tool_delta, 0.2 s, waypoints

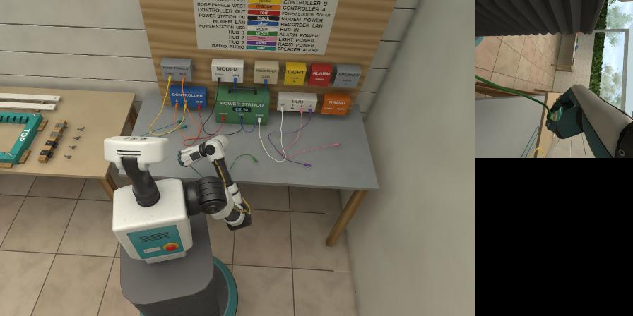R -238 1201 899, -55 64 54, -70 -1 -71, 5, tips 15 33 124, 16 60 126, 7 45 63, -10 43 56, -22 42 51. Base. Camera 2168, 1 80 60, 100 -1 0

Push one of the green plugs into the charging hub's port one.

R500503500499500500495t501510497i501489496m500500501r500500500l501499501 B515474485
